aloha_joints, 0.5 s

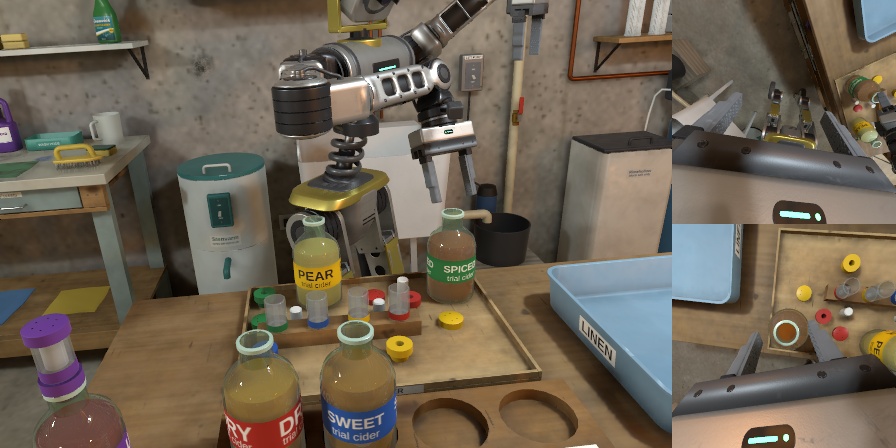R joints 89 56 -88 136 -112 99 109, 373 -220 215, 34 -20 -92, -52 -85 0, 64. L joints 136 34 -104 98 -51 97 -118, 383 128 427, 0 0 -100, 0 -100 0, 110. Torso joints 471. Base. Camera 717 -1050 529, -55 74 -38, 82 57 -5
[2.367, 0.585, -1.820, 1.704, -0.898, 1.701, -2.062, 1.00, 1.553, 0.978, -1.541, 2.374, -1.948, 1.730, 1.908, 0.58, 0.471, 0.000, 0.000, 0.000]

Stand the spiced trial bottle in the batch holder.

[2.367, 0.585, -1.820, 1.704, -0.898, 1.701, -2.063, 1.00, 1.537, 0.978, -1.551, 2.371, -1.971, 1.716, 1.909, 0.58, 0.471, 0.000, 0.000, 0.000]
